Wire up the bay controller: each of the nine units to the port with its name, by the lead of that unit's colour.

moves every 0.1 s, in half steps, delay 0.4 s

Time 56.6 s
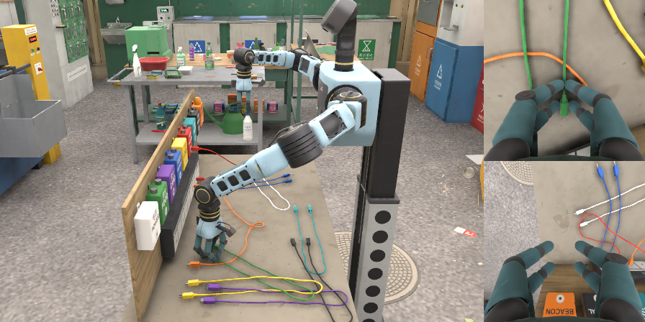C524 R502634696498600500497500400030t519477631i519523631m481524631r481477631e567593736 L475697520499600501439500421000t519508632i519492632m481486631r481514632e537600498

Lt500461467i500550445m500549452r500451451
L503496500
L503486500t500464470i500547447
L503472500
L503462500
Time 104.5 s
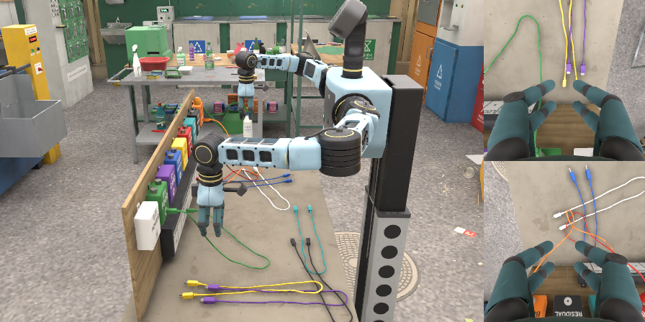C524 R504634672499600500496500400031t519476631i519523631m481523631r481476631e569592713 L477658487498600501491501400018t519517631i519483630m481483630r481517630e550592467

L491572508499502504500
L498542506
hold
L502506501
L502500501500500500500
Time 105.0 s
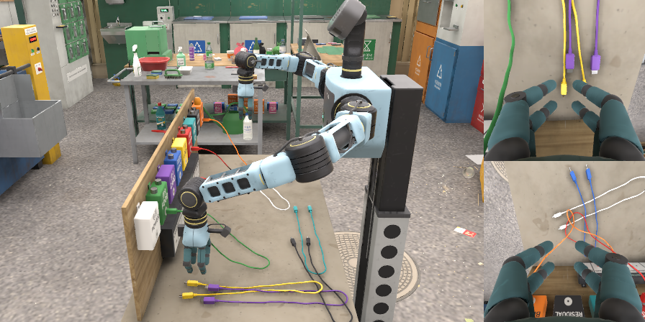C524 R504634673499600500496500400031t519476631i519523631m481523631r481476631e569592713 L468688489498600501487500401023t519520631i519481631m481481631r481520631e538600475

hold
hold
hold
L497502500
L492508501500502500500
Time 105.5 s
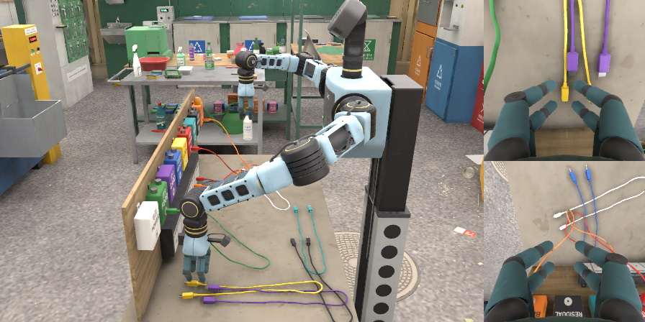C524 R504634673499600500496500400031t519476631i519523631m481523631r481476631e569592713 L468690489497600501487500401023t519520631i519481631m481481631r481520631e537601475

L487516500
L486524502e479510522
L492530501e476510522
L497528500e482510517
L508520499e496508505
L517512498
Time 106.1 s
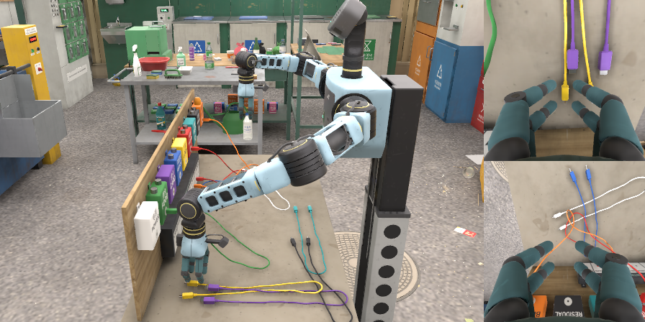C524 R504634673499600500496500400031t519476631i519523631m481523631r481476631e569592713 L466692490498600501486501401023t519520631i519481631m481481631r481520631e534602478

L524504498
L525502496
L520500497
hold
hold
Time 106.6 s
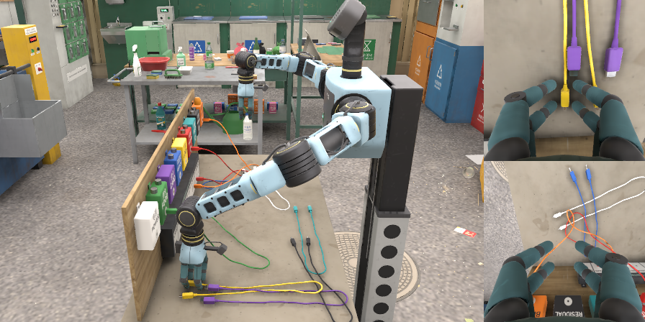C524 R504634673499600500496500400031t519476631i519523631m481523631r481476631e569593713 L467697489498600501486500401023t519520631i519481631m481481631r481520631e534603478

hold
L506500499t500495500i500504500m500505500r500496500
L508500499
Lt500495500i500504500m500505500r500496500
Lt500495500i500504500m500505500r500496500
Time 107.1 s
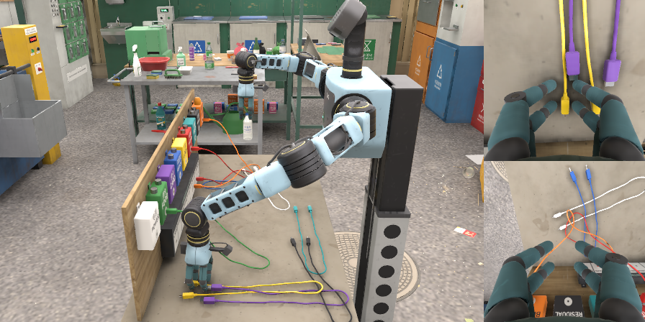C524 R504634673499600500496500400031t519476631i519523631m481523631r481476631e569593713 L469697489498600500486500401022t518519631i519481631m481481631r481520631e536603477

Lt500495500i500504500m500505500r500496500
Lt500495500i500504500m500505500r500496500
Lt500495500i500504500m500500499r500501500
Lt500495500i500504500m500500499r500501500
Lt500495500i500504500
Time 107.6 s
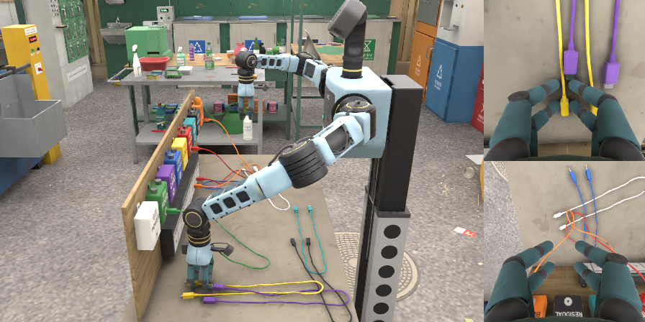C524 R504634673499600500496500400031t519476631i519523631m481523631r481476631e569593713 L470697489498600500486500401008t518511631i519487631m481487631r481514631e536603476

Lt500495500i500504500
Lt500495500i500505500
Lt500494500i500506500
Lt500497499i500503499m500501500r500497499
Lt500482490i500526485m500524488r500474488
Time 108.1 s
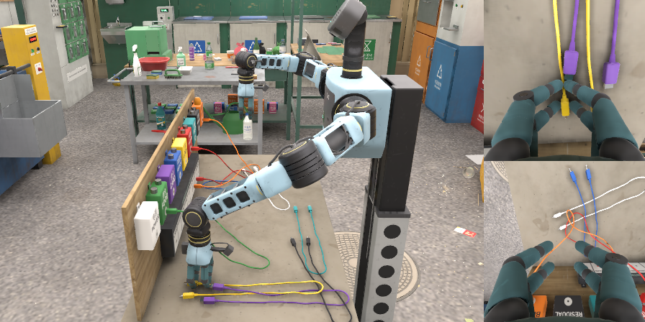C524 R504634673499600500496500400031t519476631i519523631m481523631r481476631e569593713 L470697489498600501486500401000t518506631i519490631m481487631r481516631e536603476

Lt500469477i500543464m500542469r500457469
L503504500t500462466i500550445m500549451r500451452
Lt500463467i500549446m500548452
L501502498
L501494498t500465469i500548448
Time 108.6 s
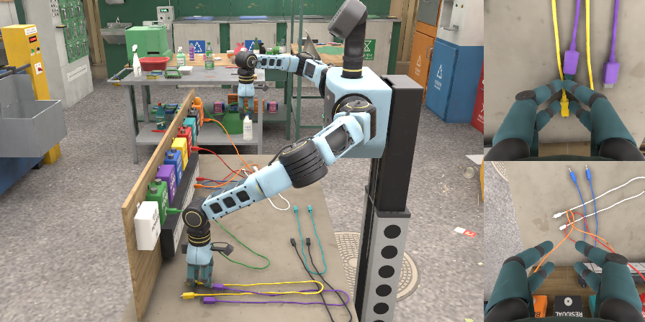C524 R504634673499600500496500400031t519476631i519523631m481523631r481476631e569593713 L470697489498600501486500401000t518504631i519491632m481489630r481512630e536603476

L501486498
L501472498
L503462500
L504458501
L502460501
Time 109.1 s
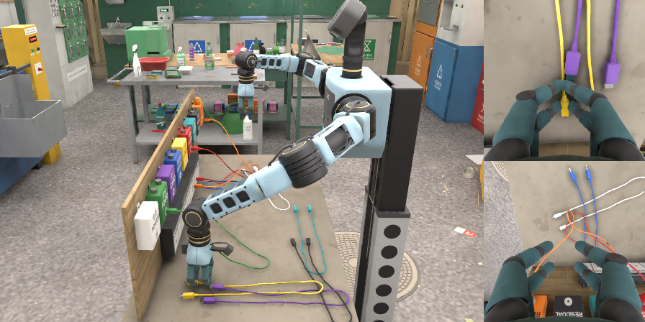C524 R504634673499600500496500400031t519476631i519523631m481523631r481476631e569593713 L470696489498600501486500401000t518502630i519493631m481490630r481512630e536602476

L502470501
L500480500
hold
hold
hold
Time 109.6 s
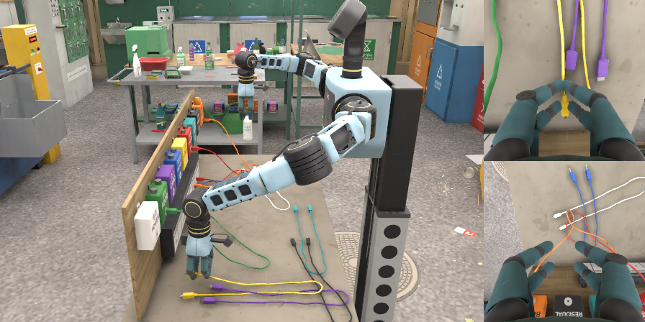C524 R504634673499600500496500400031t519476631i519523631m481523631r481476631e569593713 L470689489498600501486500401000t518502630i519493631m481490630r481512630e539599474

L508490499
L514478498
L529452494
L543424492
L560398500
L572384511
